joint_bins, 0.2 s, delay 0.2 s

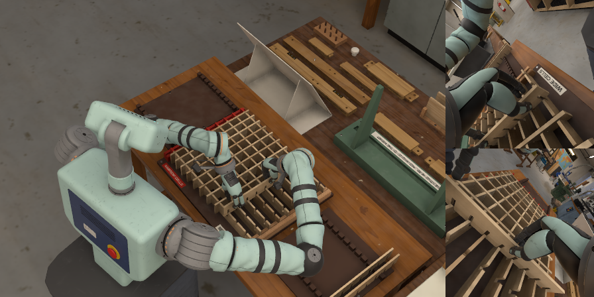R joints 52 56 -37 103 117 -85 -8, 476 -158 83, -2 1 -100, 19 98 0, 1, tips 13 31 104, 18 45 106, 4 46 105. L joints 66 14 -52 106 98 -94 17, 328 -130 93, 0 0 -100, 20 98 0, 19, tips 13 -23 104, 17 -55 105, 3 -55 105. Torso joints 249. Base. Camera -418 -753 1585, 46 41 -78, 66 -75 0

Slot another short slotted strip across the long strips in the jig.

128 128 128 128 128 128 128 0 128 128 128 128 128 128 128 128 128 127 128 128 128 127 128 128 26 128 127 128 128 129 129 128 130 128 128 128 128 128
